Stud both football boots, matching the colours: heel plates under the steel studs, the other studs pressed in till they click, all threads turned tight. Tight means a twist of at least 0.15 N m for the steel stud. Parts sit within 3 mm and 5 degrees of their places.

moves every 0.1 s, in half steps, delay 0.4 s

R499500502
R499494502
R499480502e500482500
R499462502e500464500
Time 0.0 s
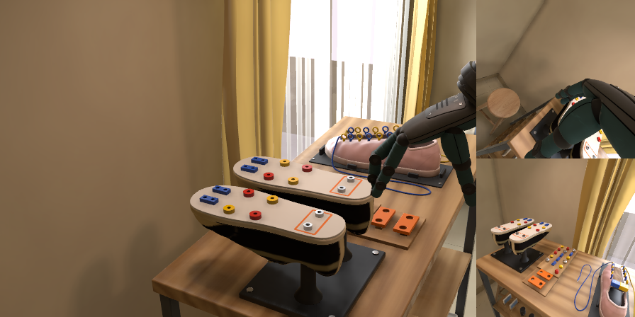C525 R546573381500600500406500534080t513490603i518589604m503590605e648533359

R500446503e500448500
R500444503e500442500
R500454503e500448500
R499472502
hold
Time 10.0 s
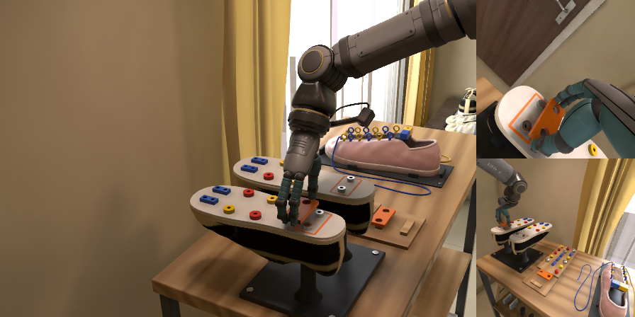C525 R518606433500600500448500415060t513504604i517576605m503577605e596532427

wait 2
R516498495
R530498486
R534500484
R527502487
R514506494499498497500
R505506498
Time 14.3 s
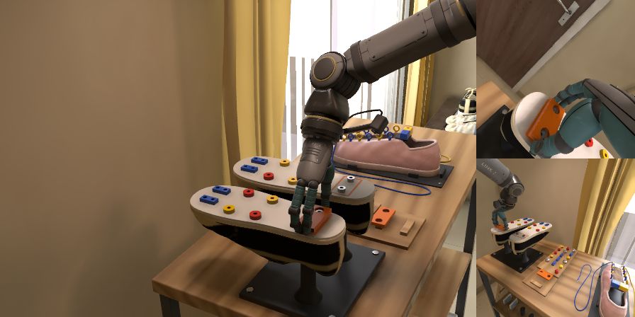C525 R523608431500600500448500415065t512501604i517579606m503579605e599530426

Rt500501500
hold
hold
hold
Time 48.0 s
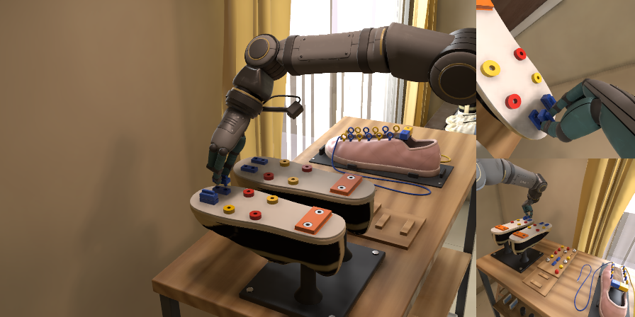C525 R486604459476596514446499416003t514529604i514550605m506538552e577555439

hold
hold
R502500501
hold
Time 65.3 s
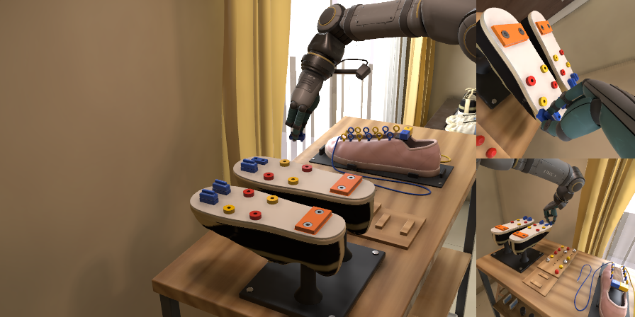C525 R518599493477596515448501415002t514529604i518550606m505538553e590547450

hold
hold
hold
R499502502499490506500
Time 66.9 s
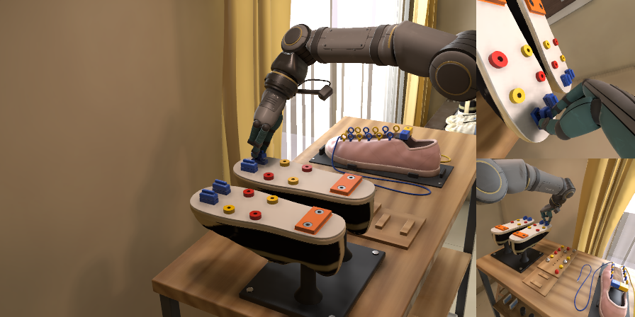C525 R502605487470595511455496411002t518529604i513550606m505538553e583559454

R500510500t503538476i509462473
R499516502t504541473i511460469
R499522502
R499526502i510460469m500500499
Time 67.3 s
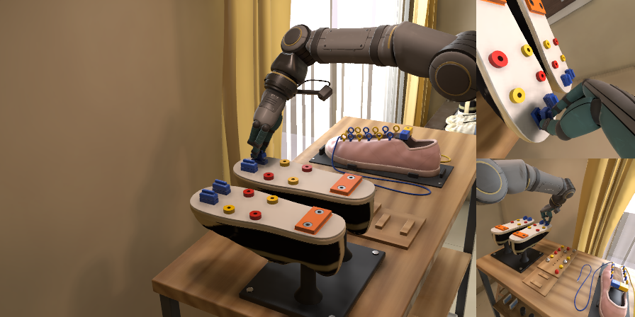C525 R502606487470595511455496411002t516530604i513550606m505538553e583560454

R498532504
R496538503t504540473i510459470
R496542503
hold
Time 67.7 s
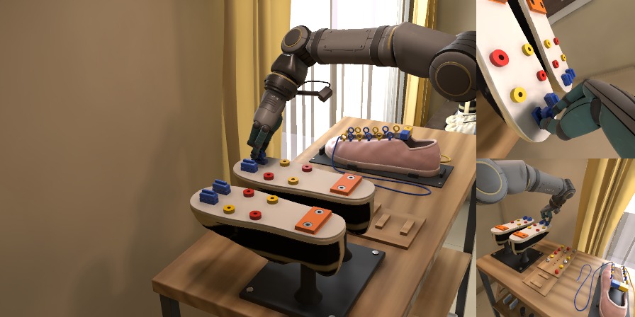C525 R502606487470595512455496411000t516531604i513550605m505538554e582560454

R495536502
hold
hold
Rt505534475
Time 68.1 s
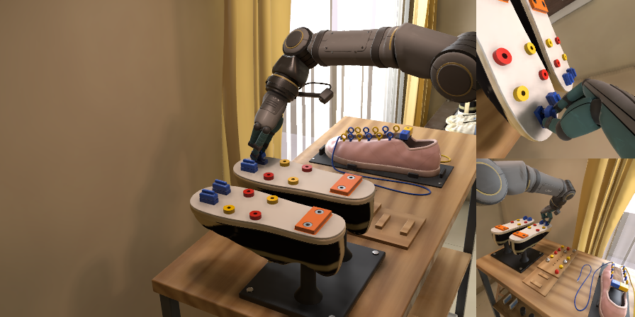C525 R502607488469594512455496411000t515533603i513552605m506538553e582560454

hold
R496522500t504531479i508464476m500500501
R497508496t501516492i504479490m500500503
R499500497t498494501i500500499m500499508
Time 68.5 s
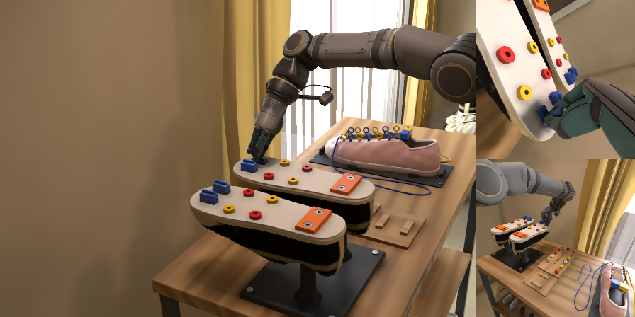C525 R502608488469594512454496411000t515536602i513548605m506538552e582561454

R499498497t498486502i499509501m500499505
R499494497t498485502i499511501m500500504
R500490500t498484502i499512501m500500503
R500478500t499492501i499505500
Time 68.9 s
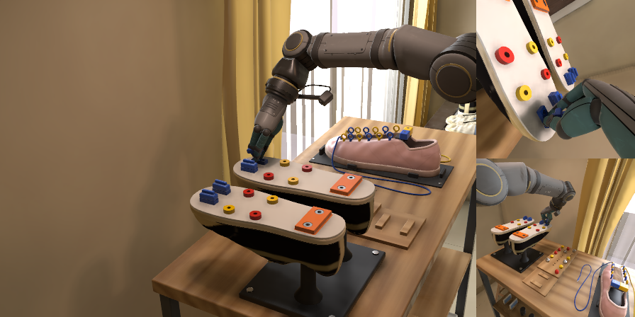C525 R502608488470595512454496411000t515535602i514547605m506537554e582561454

R502464501t500499500i500501500
R502462501t500508500i500496500m500500502
R500470500
R500482500t500506500i500495500
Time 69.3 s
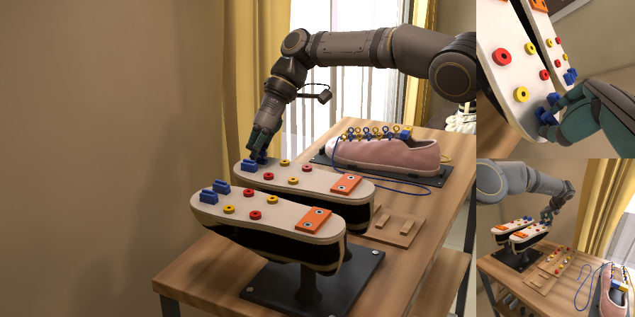C525 R502607487470595511455496411014t512520604i513558605m506537560e582560454

Rt500505500i500495500
Rt500504500
Rt500504500i500495500
R502502501t500504500i500495500
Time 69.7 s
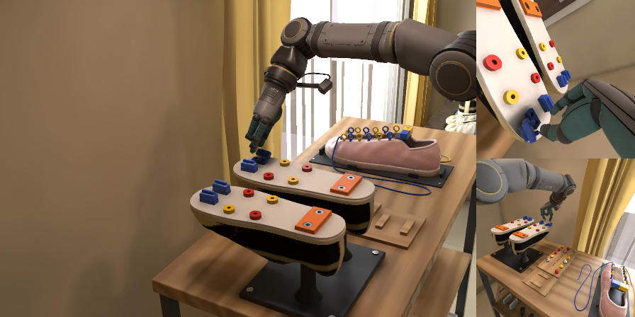C525 R502602487470595512455497411008t512526605i513556605m506536562e583560454

R502504501t500501500i500498500
R500508500t501510497i501491497m500500499
R500512500t500501500i500498500m499500500
R500516500t501507498i501493498m500500499
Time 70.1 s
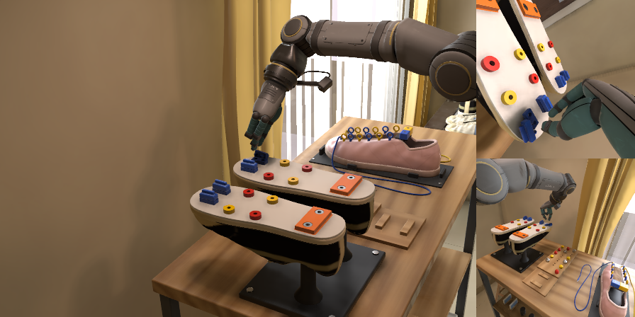C525 R502601487470595511455497411001t512530605i513551605m506536562e583560454

R502518501t501506498i501494498m500500497
R502518501t500498501i500501501m500500501
R502518501
R500518500t500497501m500500502
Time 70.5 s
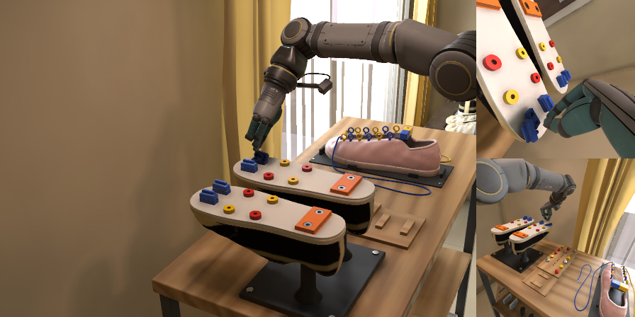C525 R502603487470595512455497411000t513534604i514546605m505536562e583560454

R500518500
R500514500
hold
Rt501498500
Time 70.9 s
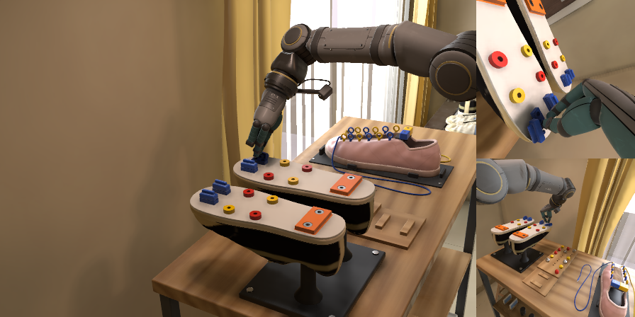C525 R502606487470595511455496411000t513533605i514546606m505536562e583560454

hold
Rt502498500i500501499
hold
hold
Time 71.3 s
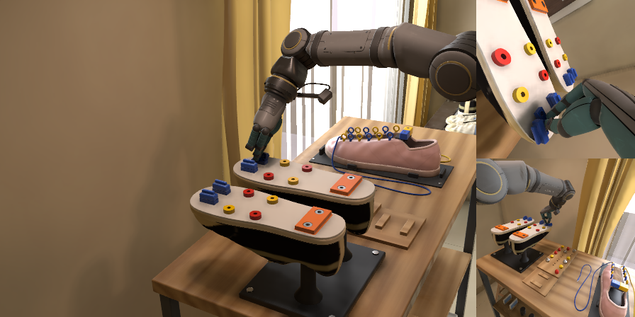C525 R502607487470595512455496411000t511533604i514546606m505536562e583560454

R502508501t502498501
R502512501t501503499i500497499
Rt502511496i502489496m500500498
R501512503t502510497i502490497m500500497
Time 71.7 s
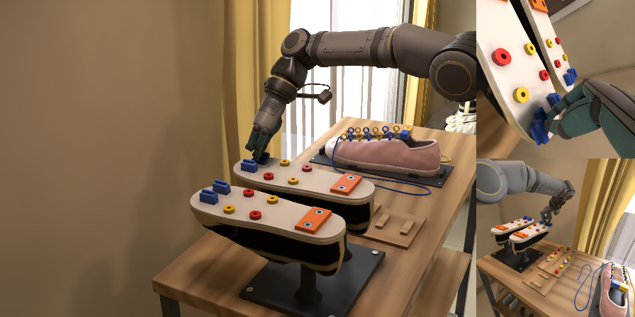C525 R502608487470595512455496411000t512533604i514547605m505536562e583560454

Rt502505499i501496499
Rt502506498i501495498m500500497
Rt502507498i501494498
Rt502508497i501493497m500500498
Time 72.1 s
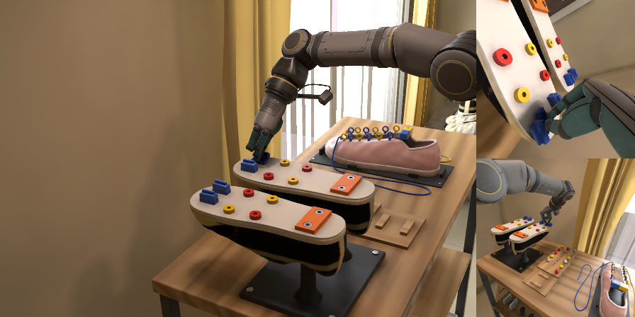C525 R502608487470595512455496411000t511533604i514545604m505537561e583559454

R501514503t502509497i501492497m500500498
R501520503t503510496i502491496m500500498
R501522503t503511496i502490496m500500497
Rt503512495i502489495
Rt503513495i502488495m500500498
Rt503514494i502487494m500501498
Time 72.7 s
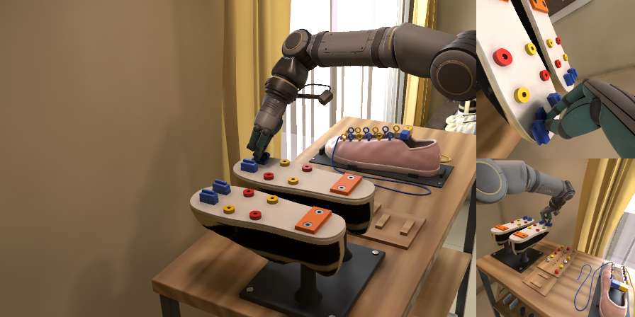C525 R502608487469595512455496411000t511533604i514545604m506537557e583560454

Rt504515494i503486494
Rt504516493i503485493
Rt504517493i503484493
R504530502m500500499
R500532504t504517493
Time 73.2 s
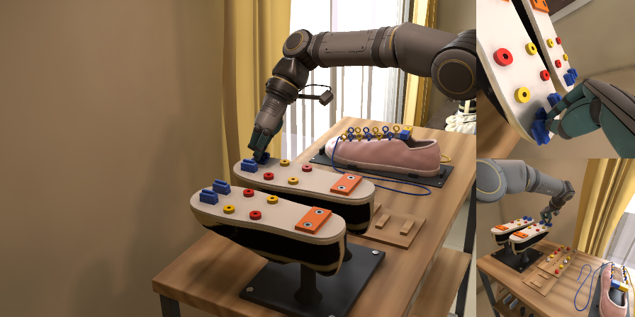C525 R502608487469594512455496411000t511533604i514545604m506537554e583559454

hold
Rt504515494i502487494
Rt504514495i502488495
Rt504513495i502489495
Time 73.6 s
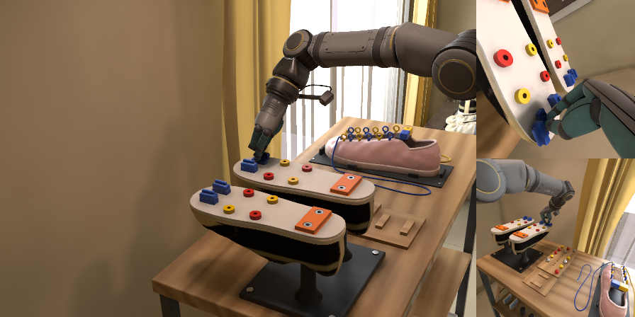C525 R502608487469594512455496411000t510533604i514545604m506538553e583559454

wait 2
R498536504e488512496
R498540504t504515494i502487494
Rt505516494i503486494
Rt505517493i503485493
Rt505518493
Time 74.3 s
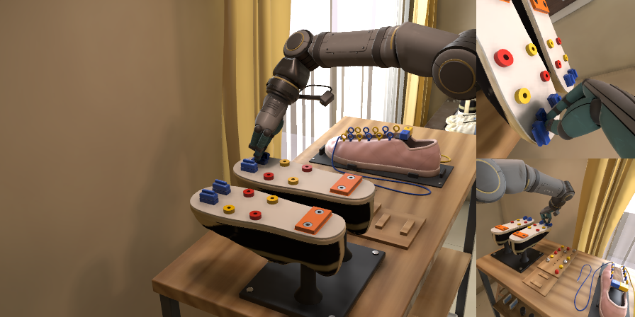C525 R502608487469594512455496411000t510533604i514545604m506538553e583559454

hold
hold
R499546506
R499550506
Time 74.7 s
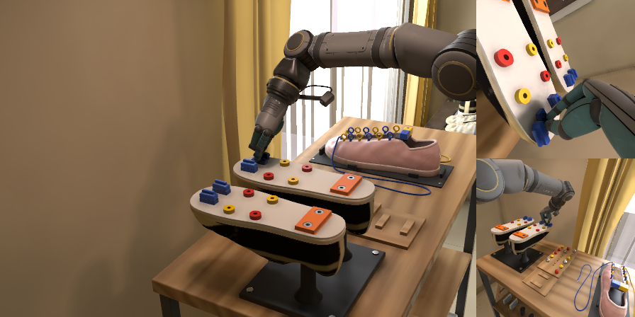C525 R502608487468594512455496411000t510533604i514545604m506538553e582559453

hold
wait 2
R498536504
R499522502
R499508502
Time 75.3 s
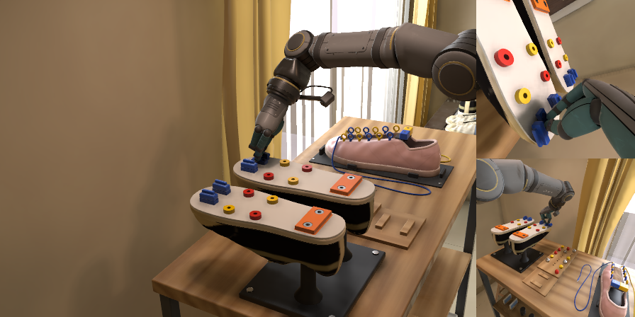C525 R502608487468594512455496411000t510533604i514545604m506538553e582559453

R500496500
R501486498t505517493i503486494
R502476496t504516493
R502466496t503512496i502489496
R503462499t503507498i501494498
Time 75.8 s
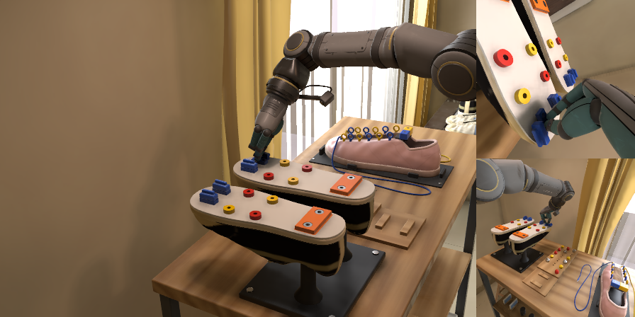C525 R502608487469594512454496411000t510533604i514545604m506538553e582559453

R502470501t503508497i501493497
Rt502496501i499504501m500499507
hold
hold
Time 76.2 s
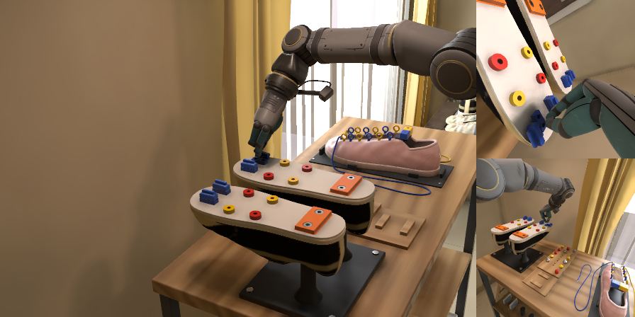C525 R502605486470595511455496411000t511536603i514543604m506538552e583558452

R502490505494506499500t501496501i500504501
R502482508490514497500t500491501i499508501m500500502
R503482511482524495500t500487500i499513500
R502488508476532494500t500484500i499516500m500500502
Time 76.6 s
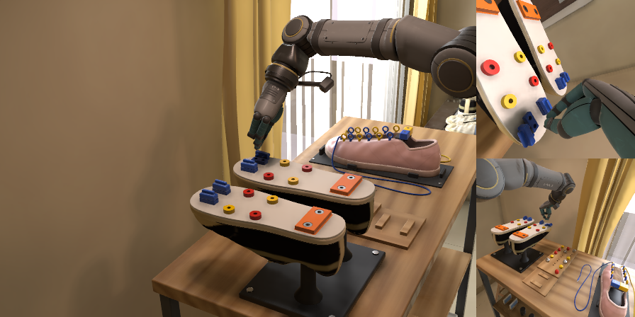C525 R503601486470595511455497411000t512534604i514545605m506536557e583558452

R501494507470538493500m500500502
R501498507467540494500t500492500
R501498507467540494500
R501498507470540493500
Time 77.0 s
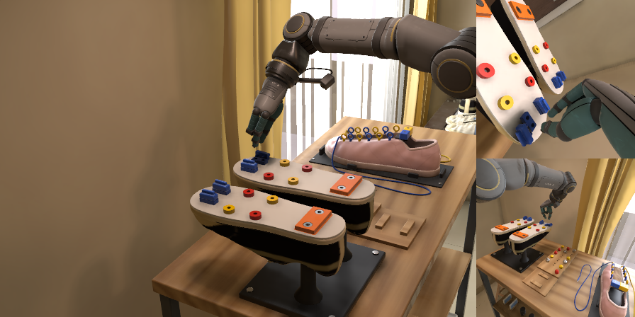C525 R503599487472596509450494414006t513526605i513553606m506537560e583558453

R501500507470540493500
R501500507470540493500
R502500508468540492500
R502500508468540492500
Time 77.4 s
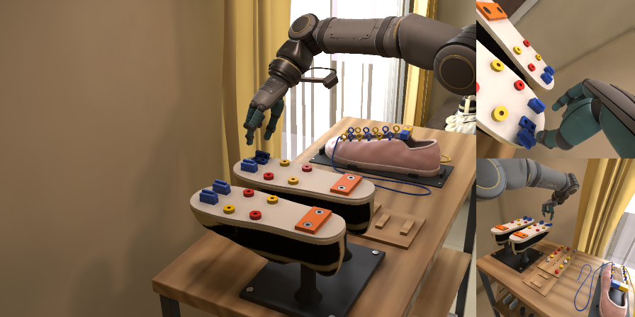C525 R503599488476597498433483428024t512514604i512565605m506537562e585557454

R502500508468540492500
R502500508470540493500
R504500509470540493500
R504500509470540493500
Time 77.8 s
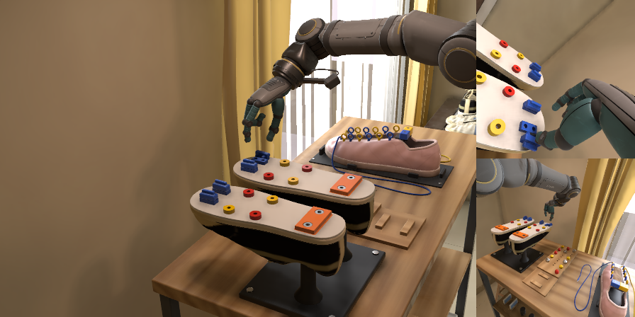C525 R503599488479597487418475448024t512514604i512565605m506537562e586555454

R504500509470540493500
R502502508468540492500
R502502508468540492500
R503502506468540492500
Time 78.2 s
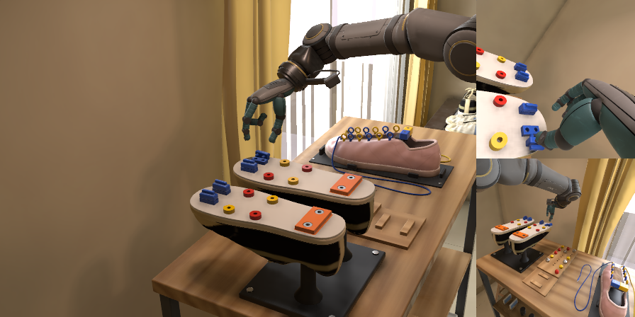C525 R504599489479595475408472472024t512514604i512565605m506537562e588552453

R505502507470540493500
R505502507470540493500
R503502506470540493500
R503502506470540493500e503484481
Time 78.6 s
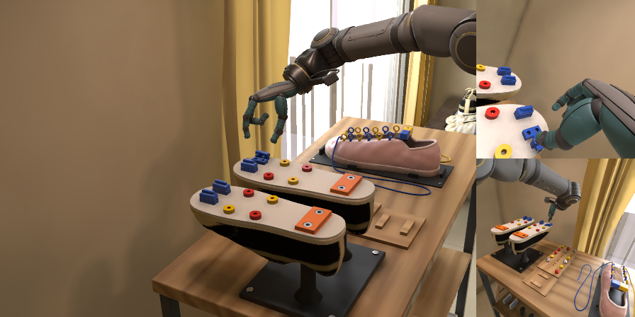C525 R504599490476590464404474497024t512514604i512565605m506537562e589549452

R503502506470540493500
R503502506470540493500
R503502506468540492500
R504506505470540493500
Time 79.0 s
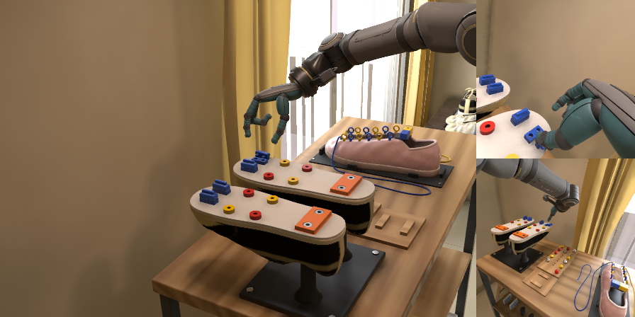C525 R504599491471585455405479522024t512514604i512565605m506537562e591546450

R505520507472536494500
R505536507476532494500
R505534507482522495500
hold
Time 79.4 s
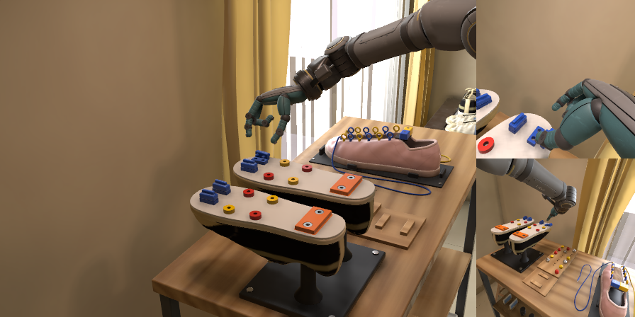C525 R504599491464578449411488545024t512514604i512565605m506537562e591544447

R501508503
hold
hold
hold
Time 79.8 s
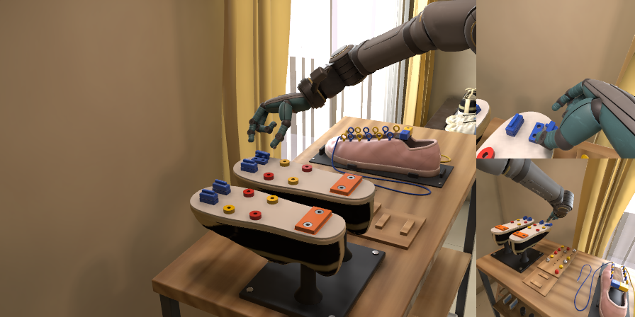C525 R505603492457571445421499561024t512514604i512565605m506537562e592543446

R502504501
R504508502501500503500
R504514502
R504518502
R502520501
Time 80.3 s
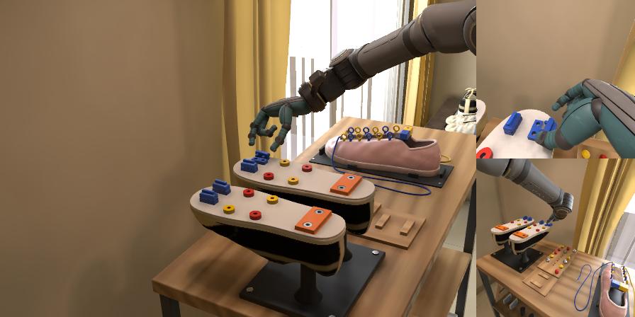C525 R505604493456571445422501563024t512514604i512565605m506537562e591543446

R500520500t500504500i500497500
R499516502t500506500i500495500
Ri500495500
Rt500505500i500495500
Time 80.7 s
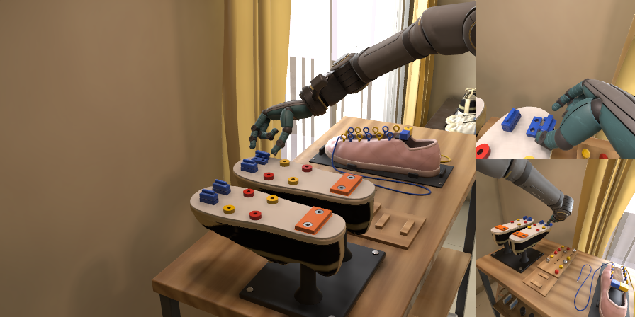C525 R505606493455570445422499563024t512514604i512565605m506537562e591543447

Rt500504500i500495500
Rt500501500i500497500
Rt500505499i501494499
Rt501511497i502488497m500500497
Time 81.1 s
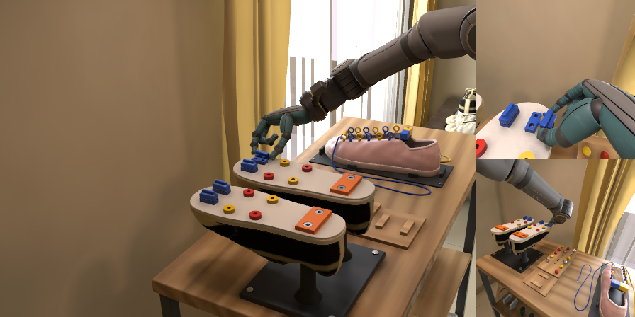C525 R505609493455570445422500563017t513519605i513561605m506537562e591544448

Rt501517495i502484495
R500498500
R500492500t501516496i502483495m500500497
R500484500
R502474501501500498500m500500497
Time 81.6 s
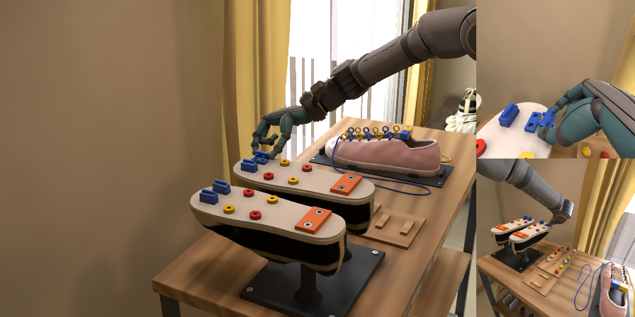C525 R505609493455570445422499563014t513520604i513558605m506537561e591544448

R505472507512498490500m500500497
R509474514526498482500
R511478517536498474500
R512478520540498471500m500500498
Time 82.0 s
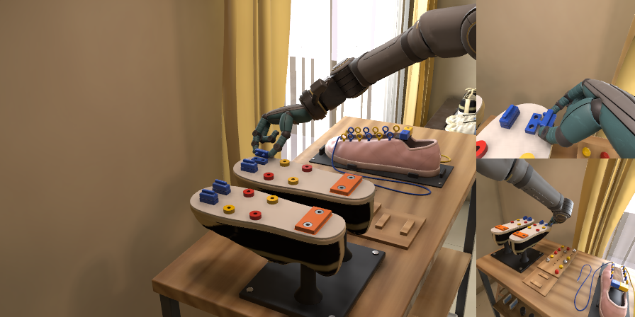C525 R505607493455570445422500563014t513521604i512558605m506537558e591544448

R512480520543496471500
R512480520543496471500
R511482517544496469500m500501499
R508482515544498469500
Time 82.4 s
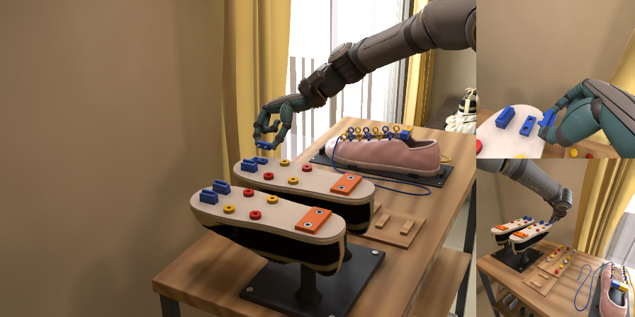C525 R507604495463581454422499562014t513521604i512558605m506537555e591542445

R505484512543498471500
R504484509543498471500
R503486504541496470500e476504451
R500488500541496470500
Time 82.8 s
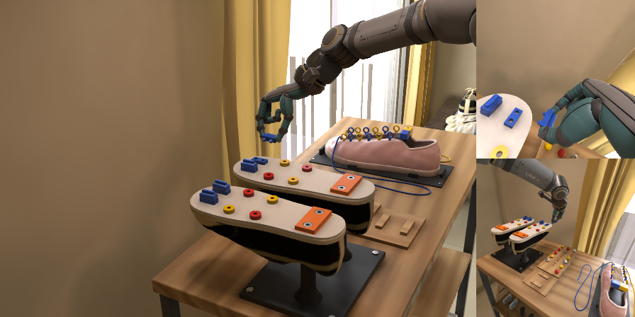C525 R509602498478594474420498560014t513521604i512558605m506537553e591540440

R497492496542496468500
R494492490544498469500
R491494484544498469500
R486496475543498471500
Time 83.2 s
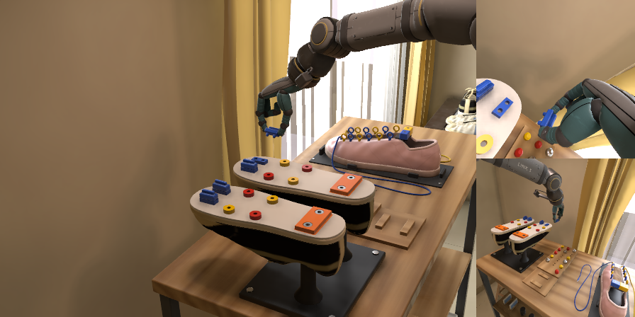C525 R510600501493600496419497558014t513521604i512558605m506538553e588540433

R481498467543496471500
R478500461543496471500
R473502456543496471500
R473504454543496471500
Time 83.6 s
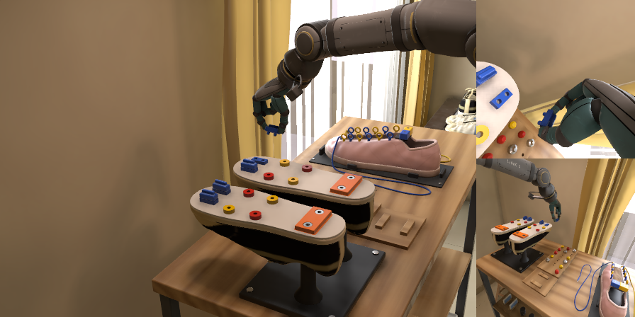C525 R510599500510598519417498556014t513521604i512558605m506538553e584542425

R473506456543496471500
R476510460540498471500
R481526467533498477500
R485540474522500484500
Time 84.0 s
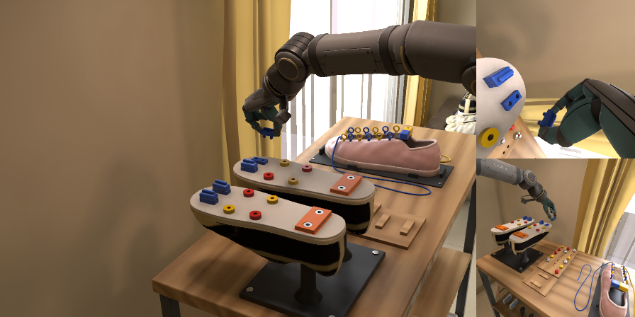C525 R507599494524588541416498554014t513521604i512558605m506538553e579547414

R491538484
R496526491
hold
hold
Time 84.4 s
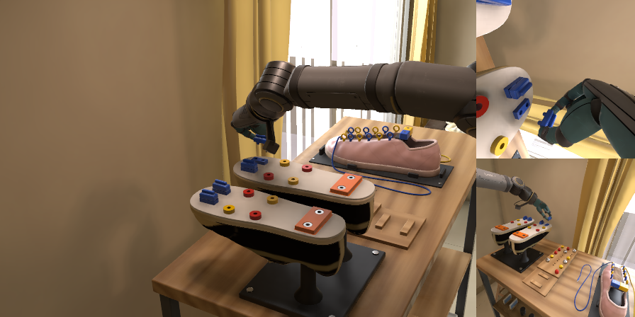C525 R503600488535573558415499552014t513521604i512558605m506538553e574556404

hold
hold
hold
hold
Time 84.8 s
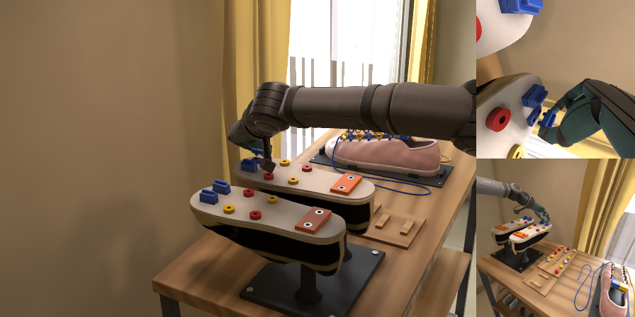C525 R502604487537570561415499552014t513521604i512558605m506538553e572561402

R501498503
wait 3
R500500500500498500500
R499502497500496500500
R499504497
R498506499
R500508500
R499510502
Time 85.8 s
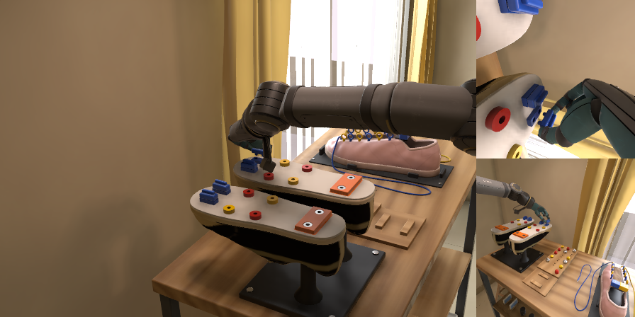C525 R502604487537571561415499552014t513521604i512558605m506538553e572561402

R502510501
R499510502
R502508501
R501508503
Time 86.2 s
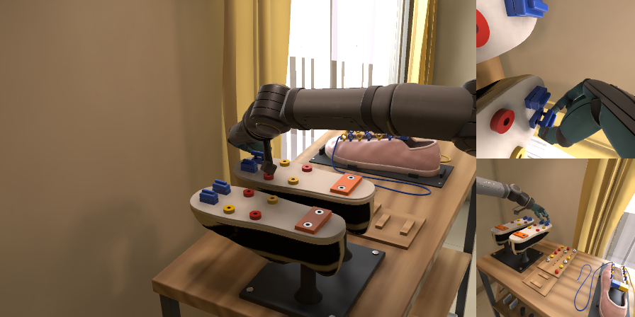C525 R502605486536571561414499551014t513521604i512558605m506538553e572561401

R501506503
hold
hold
hold
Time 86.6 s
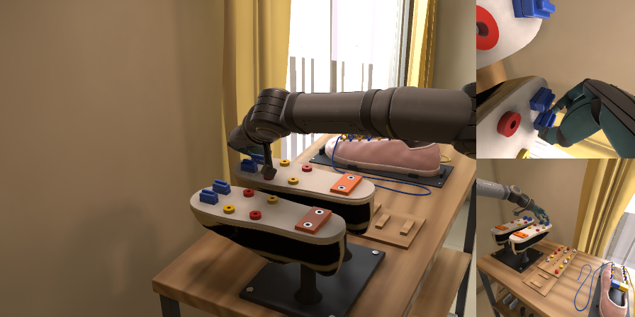C525 R502607486536571561414499551014t512520604i512557605m506538553e572561401

R501500503t501509498i501492498
R501498503t501500500i501500500
R501496503t500499500i500501500
Rt500498500i500501500
R501492503t500498500i500502500
R501484503t500498500i500503500
R501470503t500495500i500506500m500499503
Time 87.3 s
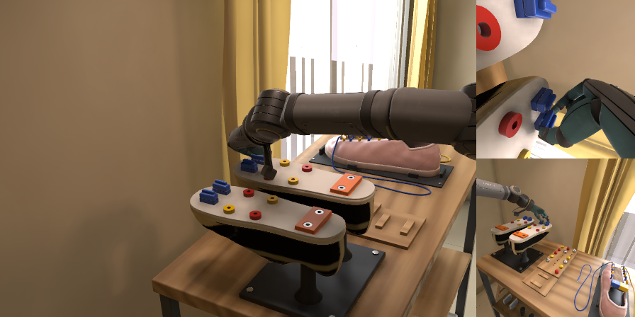C525 R502607486536571561414499551015t512520604i512558605m506538553e572561401

R501462503497500501500t501504500i500497500m499499509
R503466504487500507500t501506500
R506478506475500514500t501506500
R505488507465500520500t500505500i500495500e519454533
